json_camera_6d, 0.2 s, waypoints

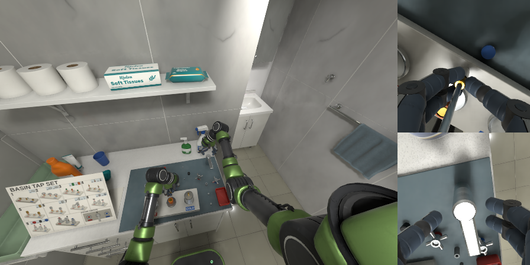R 67 143 930, 4 72 70, 100 -9 3, 51, tips 0 -34 146, 12 33 147, -12 33 147. L -164 353 791, -12 77 62, 83 -26 49, 0, tips 0 9 145, 12 -7 147, -12 -8 147. Base. Camera 1792, 0 -72 -69
{"right": {"position": [0.067, 0.143, 0.930], "rotation": [-0.079, -0.692, 0.717, 0.996, -0.086, 0.027], "gripper": 0.051, "thumb": [0.000, -0.034, 0.146], "index": [0.012, 0.033, 0.147], "middle": [-0.012, 0.033, 0.147]}, "left": {"position": [-0.164, 0.353, 0.791], "rotation": [-0.538, -0.581, 0.611, 0.834, -0.260, 0.487], "gripper": 0.000, "thumb": [0.000, 0.009, 0.145], "index": [0.012, -0.007, 0.147], "middle": [-0.012, -0.008, 0.147]}, "base": [0.000, 0.000, 0.000]}

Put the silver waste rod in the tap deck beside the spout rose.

{"right": {"position": [0.067, 0.153, 0.935], "rotation": [-0.088, -0.691, 0.718, 0.995, -0.092, 0.033], "gripper": 0.045, "thumb": [0.000, -0.029, 0.146], "index": [0.012, 0.028, 0.147], "middle": [-0.012, 0.028, 0.147]}, "left": {"position": [-0.164, 0.354, 0.791], "rotation": [-0.538, -0.581, 0.611, 0.834, -0.260, 0.487], "gripper": 0.000, "thumb": [0.000, 0.003, 0.142], "index": [0.012, -0.001, 0.144], "middle": [-0.012, -0.004, 0.144]}, "base": [0.000, 0.000, 0.000]}
